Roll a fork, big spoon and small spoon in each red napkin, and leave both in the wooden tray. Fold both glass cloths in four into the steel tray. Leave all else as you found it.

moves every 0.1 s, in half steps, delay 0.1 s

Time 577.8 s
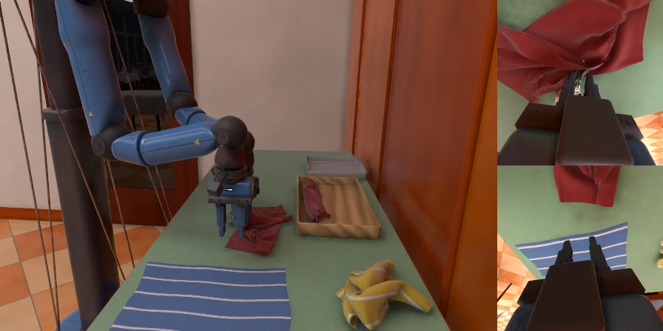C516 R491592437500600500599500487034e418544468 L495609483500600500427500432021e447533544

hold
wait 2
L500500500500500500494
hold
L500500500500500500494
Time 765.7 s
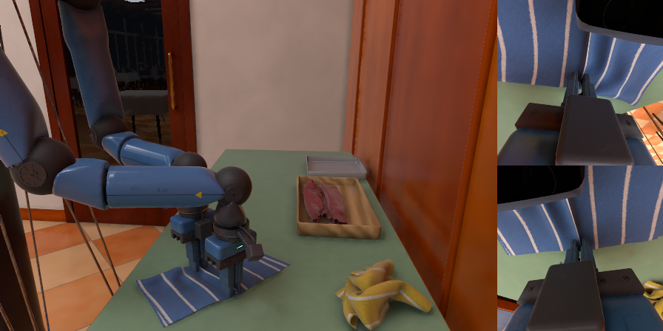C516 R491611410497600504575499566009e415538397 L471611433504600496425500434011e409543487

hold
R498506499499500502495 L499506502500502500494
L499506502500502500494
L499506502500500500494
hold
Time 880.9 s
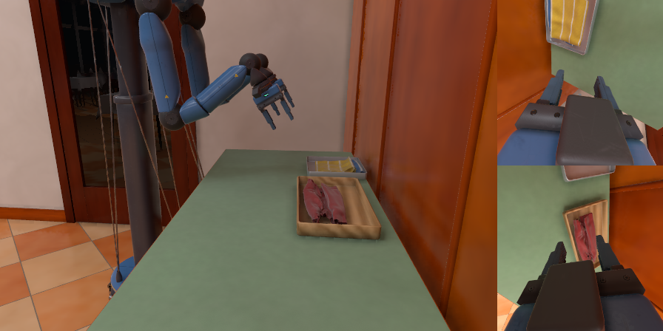C516 R531552566550587494586450488060e435544565 L542552645549587494414550511060e449545669

hold
hold
hold
hold
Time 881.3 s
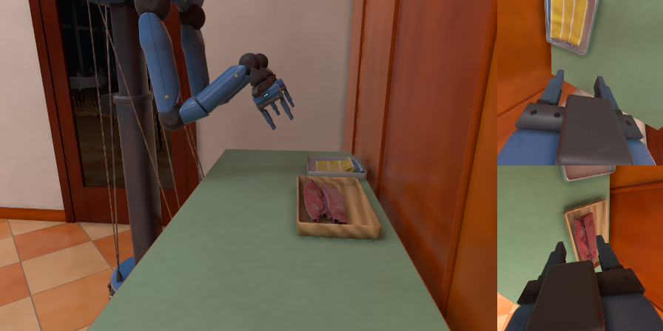C516 R531552566550587494586450488060e435544565 L542552645549587494414550511060e449544668

hold
hold
hold
hold
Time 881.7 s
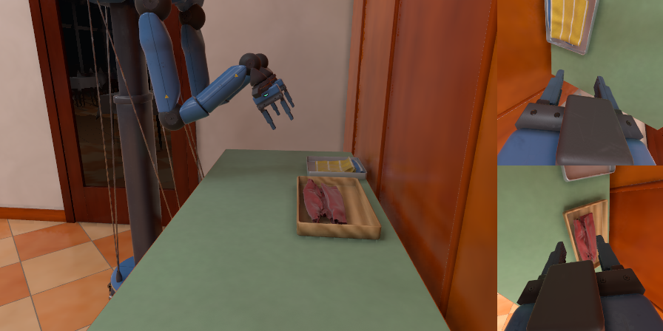C516 R531552566550587494586450488060e435544565 L542552645549587494414550511060e449544668

hold
hold
hold
hold
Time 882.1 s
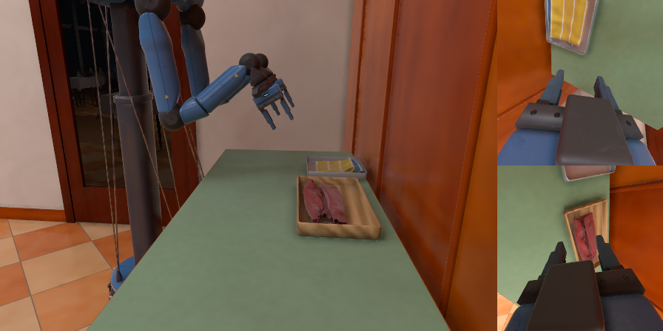C516 R531552566550587494586450488060e435544565 L542552645549587494414550511060e449544668

done
